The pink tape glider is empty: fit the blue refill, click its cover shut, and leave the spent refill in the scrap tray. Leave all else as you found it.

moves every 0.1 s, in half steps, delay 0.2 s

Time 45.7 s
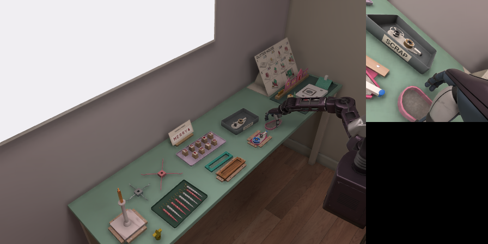C538 R617786612500600500443500582068t512499605i520580606m505579605r491533556l482533550e682722555

R498520499
R498514496
R499506497
hold
hold
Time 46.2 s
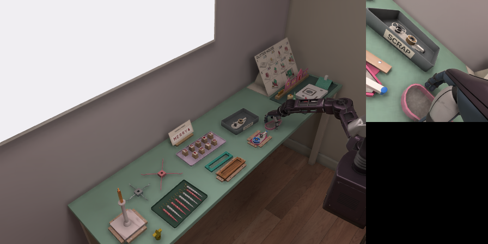C538 R616790612500600499443501582068t512499605i520580606m505579605r491533556l482533550e680724555

hold
Rt500505500i500496500m500495500
hold
Ri500496500m500495500
Rt500504500i500496500m500495500
Rt500504500i500496500m500495500
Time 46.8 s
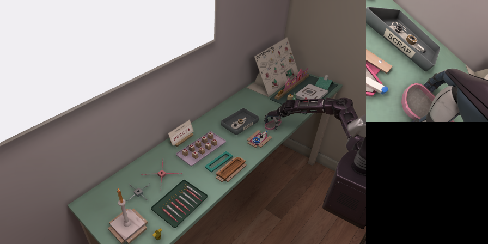C538 R616791612500600500443501582060t512503605i520576606m505575605r491533556l482533550e680724555

Rt500504500i500496500m500495500
Rt500504500i500496500m500495500
Rt500499500i500496500m500500499
Rt500506500i500498500m500497499r500500499
Rt501521498i500492500m500491498r500500498l501500498
Rt503535492i499485498m500484496r500500497
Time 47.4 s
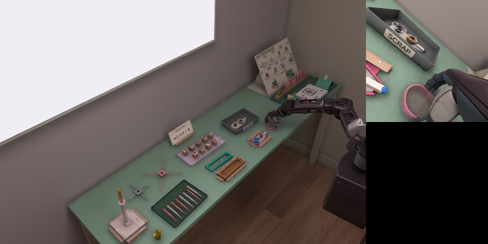C538 R616791612500600500443501582053t512505605i520571606m505570605r491533556l482533550e680724555

Rt503538490i499482497m499482495
R499492497t503538490i498480497m499479495r500500497l501500498
R499482497t503537489i498479496
R499470497r500500498l501500498
R499460497t503538489i499480497r500500498l500500498
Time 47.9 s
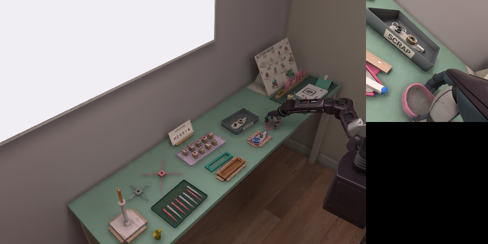C538 R616790612500600500443501582048t512509605i519570605m505569605r492533552l482533548e680724555

R499462497
Rr500500498l500500498
hold
hold
R487490484500498500500r500501498l500501499
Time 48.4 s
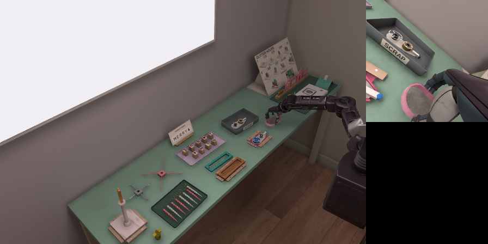C538 R616783612500600500443501582048t513508605i520570605m505569605r492533550l482533545e682722555

R473484465501494498500
R453484444501490498500
R440492428501488498500
R432496421501486498500e474486502
R434500422501486498500e467484502
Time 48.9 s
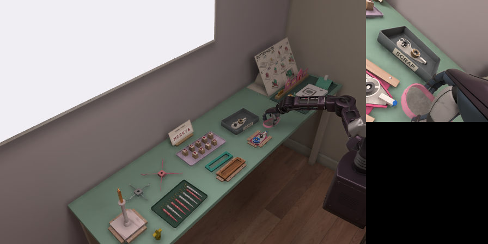C538 R609781605501600500439501580048t513508605i520570605m505569605r492534548l482534544e681720555

R434500422501486498500
R439504426501488498500
R452514442501490498500
R467520459500492500500
R483514479
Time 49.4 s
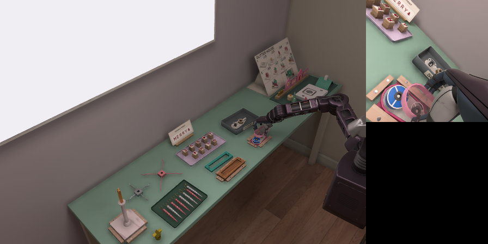C538 R593782586503600502431501572048t513508605i520570605m505569605r492534548l482534544e673718555

hold
R499500497
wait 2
R501506496
R502516494501500498500
R502518497
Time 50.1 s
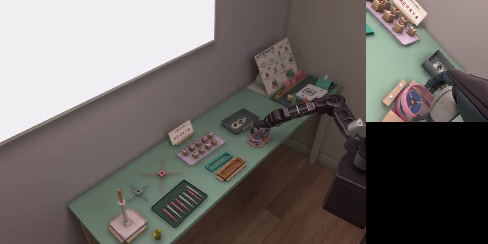C538 R590784582503600501429501570048t513508605i520570605m505569605r492534548l482534544e669719555

R501516498
R501512498
R499510497
R501510498
R501512498
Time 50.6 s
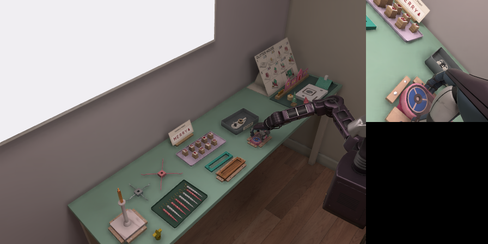C538 R590789582503600502429501570048t513508605i520570605m505569605r492534548l482534544e669720556

R501512498
hold
R501512498
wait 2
R501506498
R501502498
R501498498
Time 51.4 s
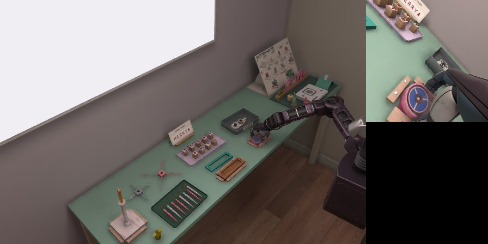C538 R590789582503600502429500570048t512508605i519570605m505569605r492534548l482534544e668721556

R501494498
R501492498
R499494497
hold
hold
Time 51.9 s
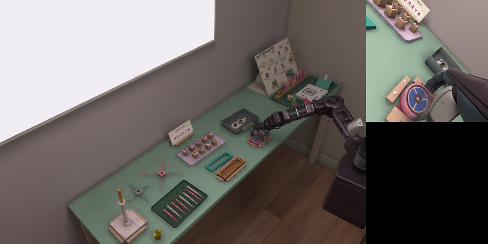C538 R590788582503600502429501570048t512508605i520570605m505569605r492534548l482534544e669721556

R499498497t500520497i499490499m500490498r500501500
Rt501500500i500500501m500499500r500500499
Rt500498500i500502500m500502500r500499500
Rt500496500i500504500m500504500r500499500
R501500498t500490499i500510499m500510500r500500502l500500501
R501498498t500488499i500514500m500514500r500500503l500499503
R501484498t500492500i500507500m500508500r500501505
R499462497t500498500i500501499r500500504l500499505
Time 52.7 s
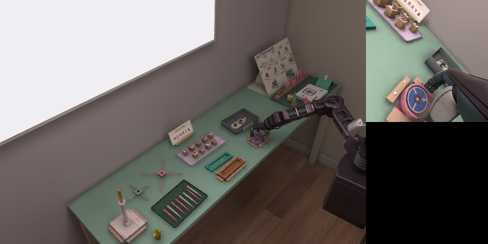C538 R590788582503600502429501570064t512500604i520578605m505576606r492534549l482534544e669721556

R499438497i500497500
R501424496t500502500i500499499r500500502
R499422497
R499432497r500500502e506466494
R499460497e505478496
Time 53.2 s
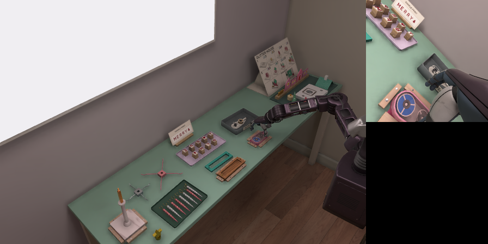C538 R590776582503600502429501570073t512496604i519582606m505582606r492534554l482533549e671716555

R499484497
hold
hold
hold
hold
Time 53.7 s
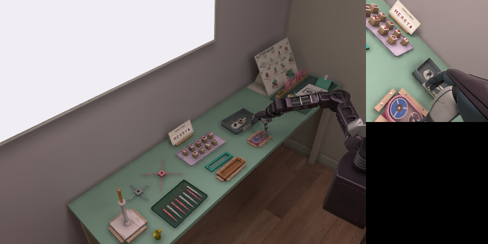C538 R590769582503600502429501570072t512497604i519582605m505582606r492534555l482533550e672712554

hold
hold
hold
hold
hold
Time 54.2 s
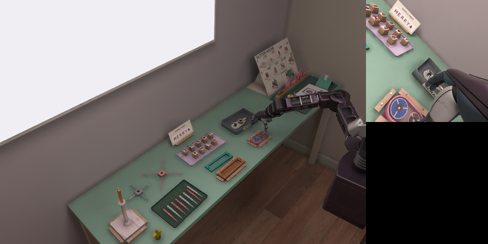C538 R590769582503600502429501570072t512497604i519582605m505582606r492534555l482533550e672712554

hold
hold
hold
hold
hold
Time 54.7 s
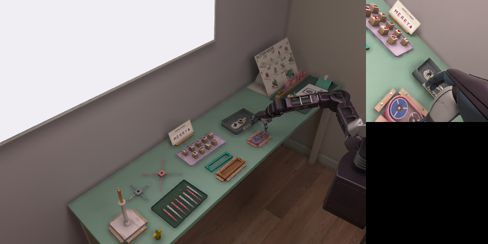C538 R590769582503600502429501570072t512497604i519582605m505582606r492534555l482533550e672712554

done
